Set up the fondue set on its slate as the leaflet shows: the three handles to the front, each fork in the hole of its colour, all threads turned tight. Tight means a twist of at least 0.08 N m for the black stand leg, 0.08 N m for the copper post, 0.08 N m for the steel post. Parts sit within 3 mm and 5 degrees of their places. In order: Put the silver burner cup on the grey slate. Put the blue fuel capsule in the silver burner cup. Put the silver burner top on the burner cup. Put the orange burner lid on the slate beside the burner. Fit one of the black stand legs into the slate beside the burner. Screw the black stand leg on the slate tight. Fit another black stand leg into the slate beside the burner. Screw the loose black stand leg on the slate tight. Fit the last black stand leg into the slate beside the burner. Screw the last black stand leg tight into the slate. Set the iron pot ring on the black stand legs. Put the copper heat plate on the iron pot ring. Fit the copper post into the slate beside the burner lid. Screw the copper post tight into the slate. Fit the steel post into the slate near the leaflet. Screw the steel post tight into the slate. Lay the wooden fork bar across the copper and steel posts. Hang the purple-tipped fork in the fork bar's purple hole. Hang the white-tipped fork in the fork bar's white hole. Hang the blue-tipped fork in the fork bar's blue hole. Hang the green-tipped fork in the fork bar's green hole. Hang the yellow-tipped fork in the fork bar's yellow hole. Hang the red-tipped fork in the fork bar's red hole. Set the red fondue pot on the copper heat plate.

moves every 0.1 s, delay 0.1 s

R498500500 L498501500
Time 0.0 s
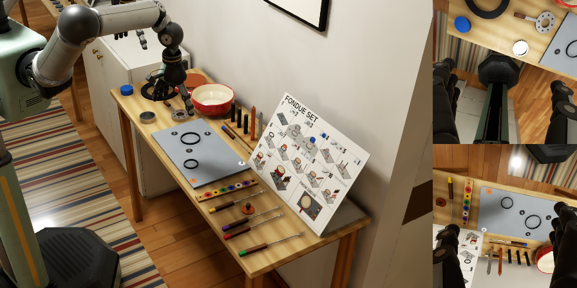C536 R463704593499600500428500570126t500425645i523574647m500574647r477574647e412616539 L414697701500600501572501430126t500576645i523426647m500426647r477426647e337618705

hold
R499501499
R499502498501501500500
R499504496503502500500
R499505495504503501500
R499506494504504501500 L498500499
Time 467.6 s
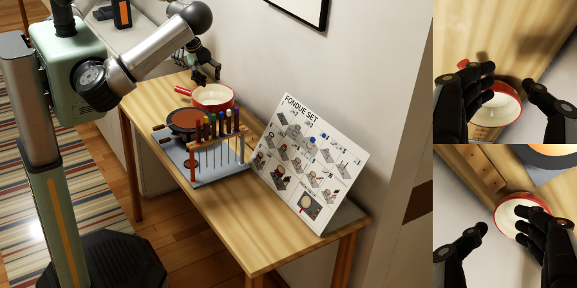C536 R489729678531594515405528516036t500468646i523521647m500521647r477521647e481637600 L464742741511599496566495575036t500532646i523479646m500478647r477478647e384653746

R504514502504531512500t500505498i500497499m500496499r500497499 L519506489499474504500t500495498i500503499m500504499r500504499
R504515502504532511500t500503500i500501500m500500499r500500499 L520506489499473504500t500497500i500501500m500501500r500501500
R505515502503533511500t500502500i500500501m500499500r500499500e504518508 L522507488500473504500t500498500e534503480
R504515502502533511500t500504500i500499500m500499500r500499500e499511511 L523507487500473504500t500496499i500501500m500501499r500501500e535501476
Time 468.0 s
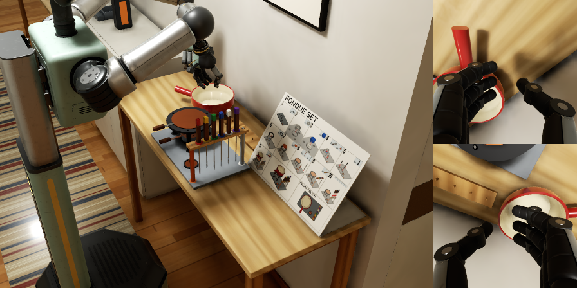C536 R490735680519598509421510560026t500475644i523519646m500518646r477519646e483643603 L473744737506600498531500595026t500525644i523481646m500481646r477481646e397655741

R504515502501533510500t500507498i500496499m500497499r500497499e498511512 L523507486501475504500t500498500i500499500m500499500r500499500e535501473
R504516502500533509500t500501500i500501500m500502500r500501500e499518514 L522507487501480503500i500501500m500499500r500499500e533503474
R505519502499531509500t500501500e499519515 L522506488501486501500t500496499i500502500m500501500r500501500
R505522503498525507500t500499501m500503501e495514516 L517508490500492501500t500501500i500499500m500499500r500499500
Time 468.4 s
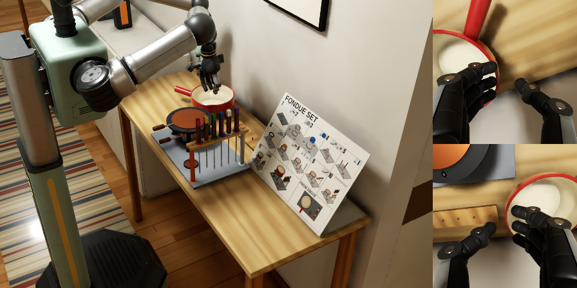C536 R492742681507600503459500591020t500479644i523517646m500517646r477517646e483649608 L484747732501600500495501600024t500523644i523481646m500481646r477481646e411656731

R505523503498518504500i500501500e495515515 L512510493500496500500t500499500
R502521503500510502500e498514510 L506511496
R501517500e500511506 L501510498
R500509499e500506503 L499506498
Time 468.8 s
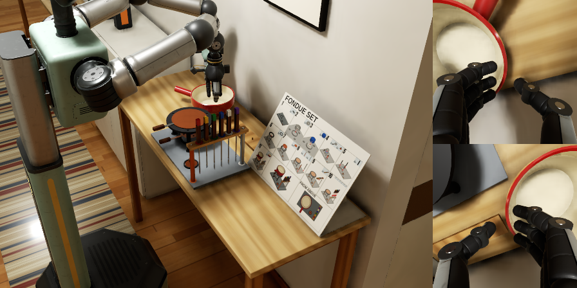C536 R494751683500600500487500599024t500478645i523520646m500520647r477519646e482655613 L490751729500600500487500599024t500522644i523480646m500480646r477480646e418660725

hold
hold
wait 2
R499501498 L499500499
R500500497 L499500498
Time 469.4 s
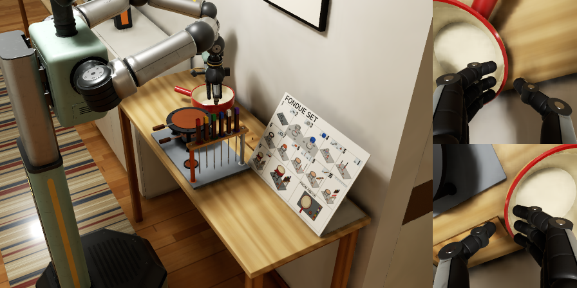C536 R494753683500600501487499599024t500478645i523520646m500520647r477519646e482657613 L490753729500600500487500599024t500521644i523480646m500480646r477480646e418661725

R500500497 L499499497
hold
hold
L499501499
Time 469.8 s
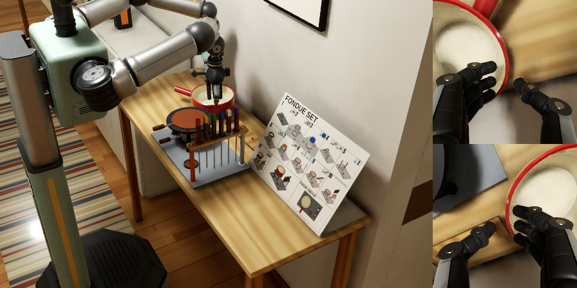C536 R495753682500600501487499599024t500478645i523520646m500520647r477519646e482657612 L490752728500600500487500599024t500521644i523480646m500480646r477480646e418660725

R499502499 L499502499
R499512501499501500500 L499512500500501501500
R498523502499502500500 L499523501501502501500
R498527502 L499527501
R499524500500501500500 L499523500
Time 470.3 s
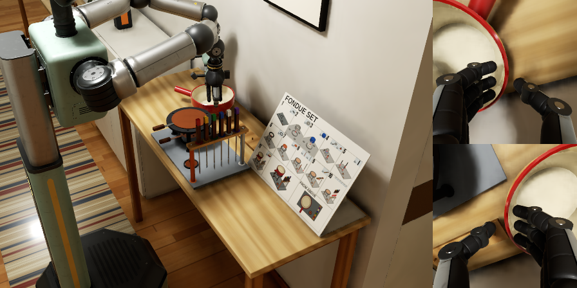C536 R494758683500600500488500599024t500478645i523520646m500520647r477519646e482660615 L490757729499600500489500599024t500521644i523480646m500480646r477480646e419663725

R498514499 L499514499
R499505498
hold
hold
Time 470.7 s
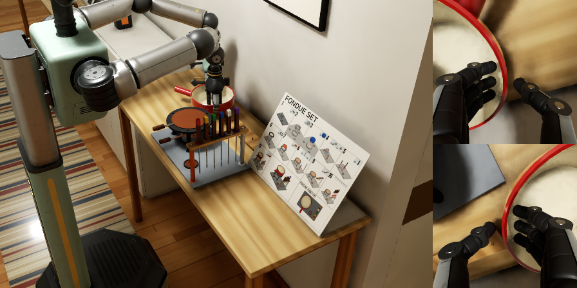C536 R494765684499600499489501599024t500478645i523520646m500520647r477519646e482664616 L490764729499600500489500599024t500521644i523480646m500480646r477480646e420667724

R499500499t500501500i500499500m500499500 Li500501500m500501500r500501500
Rt500505500i500496500m500495500r500496500 Lt500496500i500504500m500504500r500504500
Ri500495500
Rt500505500m500495500 Li500504500m500504500r500504500
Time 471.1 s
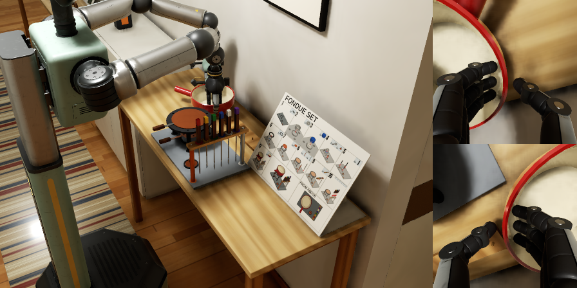C536 R494765684499600499489500599022t500479645i523519646m500519647r477519646e482664616 L490764729499600500489500599022t500521644i523481646m500481646r477481646e420667724

Rt500505500i500495500m500495500r500501500 Lt500496500i500504500m500504500r500499500
Rt500505500i500501500m500495500 Lt500496500i500504500m500504500r500499500
Rt500505500i500501500m500495500 Li500505500m500504500
Rt500505500m500495500 Lt500496500i500499500m500504500
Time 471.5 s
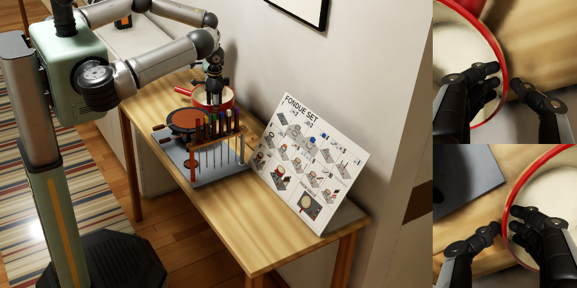C536 R494764684499600500489500599010t500486645i523516647m500513647r477518646e482664616 L490764729499600500489500599012t500516644i523485647m500486646r477481647e420667724

Rt500505500m500500499 Lt500496501i500499500m500504500
Rt500505500m500500499 Lm500505500
Rt500505500 Lt500496501m500499500
Rt500502499i500498499m500497499r500499500 Lt500495500m500499500
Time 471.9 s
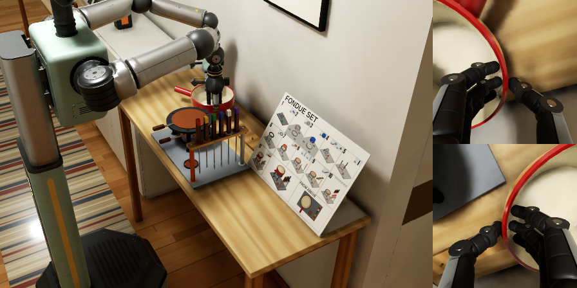C536 R494764684499600500489500599005t500491645i523517647m500513647r477518646e482664616 L490764729499600500489500599006t500512645i523484647m500489647r477481647e420667724

Rt500509495i500493498m500492498r500495499 Lt500494500
Rt500517490i500488496m500487495r500490497 Lt500493497i500505499m500506499r500504499
Rt500520488i500487495m500486494r500489496 Lt500486492i500510496m500511496r500509497
Lt500480487i500515494m500516493r500514495
Rm500487495 Lm500515494r500512496
Ri500489496 Lt500480488i500513495r500512496
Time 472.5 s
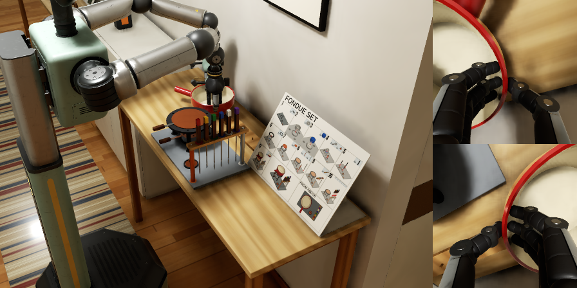C536 R494765683499600500489500599001t500493644i523515646m500511646r477515646e482664616 L490764729499600500489500599001t500508644i523485646m500489647r477483646e420667724

hold
hold
R499490498 L498490498
R499479496 L497479496500500500500
R498467490500498500500 L494466489500498500500
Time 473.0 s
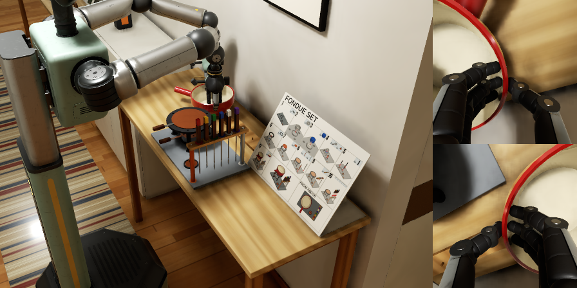C536 R494762684499600500489500599001t500493644i523515646m500511646r477515646e482664615 L490762729499600500489500599001t500508644i523486646m500490647r477484646e420667725

R497460482500494500500 L489459481500494500500
R500457480500489500500e502469481 L485456477501489500500e489467502
R503458479500486500500e499468483 L481457474501486500500e488460499
R504461480500484500500e498471483 L479460473500484501500e487461496
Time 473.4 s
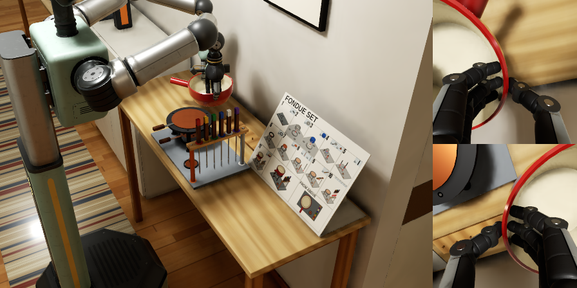C536 R494748678500600500480500598001t500493644i523515646m500511646r477515645e484652607 L486747723500600500480500598000t500508644i523486646m500490647r477484646e414656728

R504463480500482500500e497473483 L479462471499482501500e487465495
R503465478499482501500e497475481 L478465466500482501500e487468494
R501468475499482501500e498476479 L476468461500482500500e489472493
R499476471500481500500e500480475 L475475454500482500500e491474491
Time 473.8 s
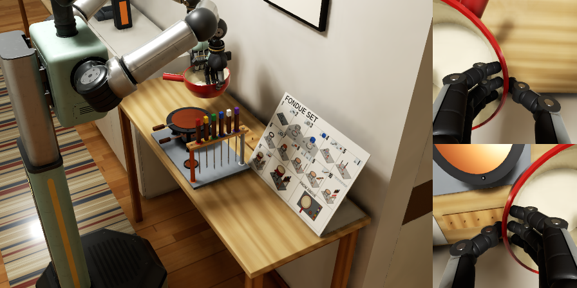C536 R496730668500600500453500588001t500493644i523515646m500511646r477515645e484640598 L476729709500600501452499588001t500509644i523487646m500491647r477484646e407640727

R497485468500481500500e501484472 L474483450499482501500e496482491
R495493466500482500500e502489472 L475492446499482501500e502491492
R494499466500482500500e503493472 L476498445500482501500e505490487
R494503467499482500500e503496472 L476502444500482500500e509491484
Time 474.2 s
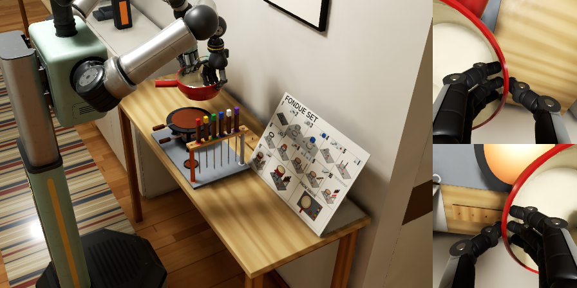C536 R496724654500600500431500572001t500492644i523515646m500511646r477515645e485633584 L465724688500600501430499572001t500509644i523487646m500491647r477484646e404632725

R492505467499482500500e502497474 L476504444499482500500e513496484
R490507467500486500500e502499472 L478507446499486501500e517502484
R489510467500490501500e502501472 L481509451499490501500e519505482
R491513474499494501500 L487512464499494500500e517507486
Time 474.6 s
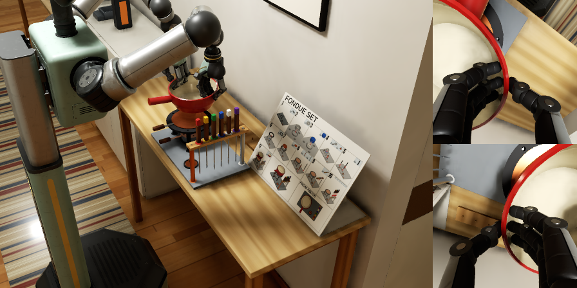C536 R493727640500600500416500554001t500492644i523514646m500511646r477515645e487632570 L455726665499600501416499554001t500509644i523487646m500491647r477485646e409630718

R493514484499497500500 L492514478e513507491
R495510494 L496510490e507505496
R496504500 Le502502499
L499499500499500500500i500511496m500513494r500509497
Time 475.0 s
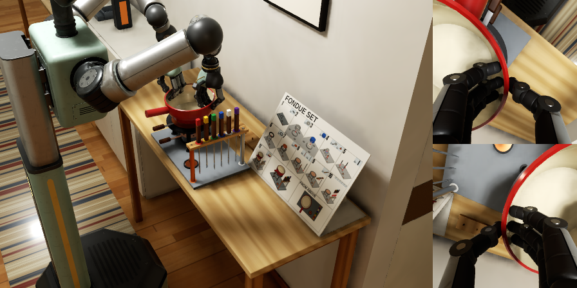C536 R491731633500600500414500550001t500492644i523514646m500511646r477515645e488634564 L452731657499600501414499550001t500509644i523487646m500491647r477485646e414633714

hold
R497500501 L500499500
R496506502499502501500 L499505502498501500500
R495511503497502501500 L498511504497502501500
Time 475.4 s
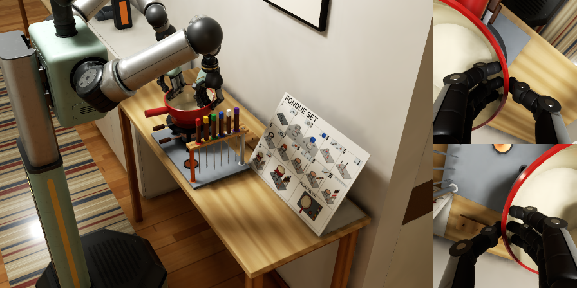C536 R491732633500600500414500550001t500492644i523514646m500510646r477515645e488634564 L452731657499600501414499550000t500509644i523487646m500491646r477485646e414633714

R495514504497502501500 L498514505497503501500
R495514503498502501500 L499513504498502501500
R496509501 L498508501
L499501499
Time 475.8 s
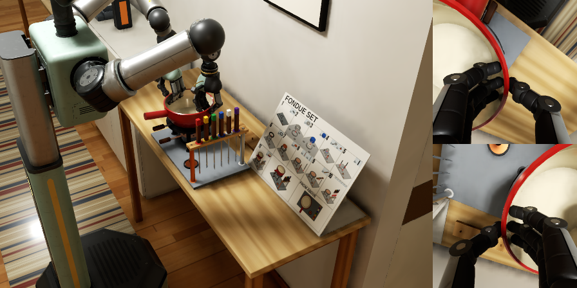C536 R489737634498600496415500553001t500492644i523514646m500510646r477515645e489637567 L452737659498600497415500553000t500509644i523487646m500491646r477485646e415638718

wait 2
R498503501t500515492i500492497m500490496r500494498 L499503500t500484492i500508497m500510496r500507498
Rt500505498i500497499m500497499r500498500 L499502500t500494498i500503499m500503499r500502499
Rt500499500i500501500m500501500r500501500 Lt500501500i500499500m500499500r500499500
R498501501 L499500500e499497498
